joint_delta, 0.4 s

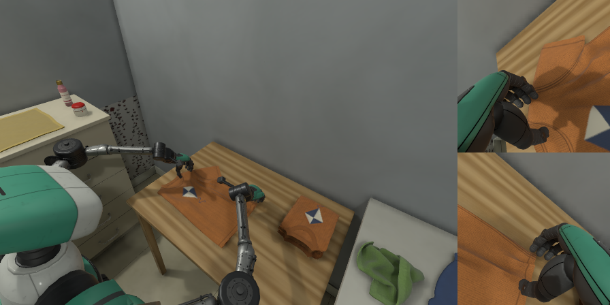R joints 102 41 -86 81 58 -60 48, 718 -191 39, 6 1 -100, 100 -1 6, 48, tips 15 15 124, 21 78 125, 4 78 125, -13 79 122, -28 81 109. L joints 111 44 -99 91 63 -60 57, 674 167 40, 1 -2 -100, -100 0 -1, 48, tips 15 -15 124, 21 -78 125, 4 -78 125, -13 -79 122, -27 -81 109. Torso joints 127. Base. Camera 165 -473 812, 63 46 -63, 61 -79 3

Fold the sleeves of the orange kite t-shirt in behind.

R498541505586492464536500t500500500i500499500m500500500r500499500l500500500 L499492502490489507504501t500500500i500500500r500500500l500500500 B500500500
